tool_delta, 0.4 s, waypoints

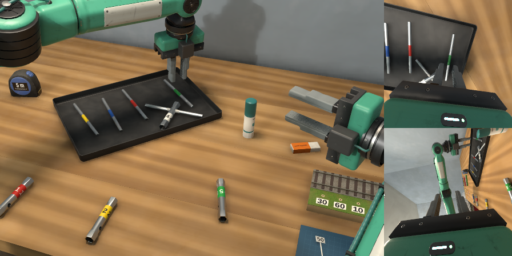R 164 394 579, -76 0 66, 0 100 0, 36. L -38 558 961, -6 99 9, 87 1 49, 22. Camera 624, 0 60 80, 100 0 0

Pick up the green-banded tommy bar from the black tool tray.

R500500500 L504503502500501496500
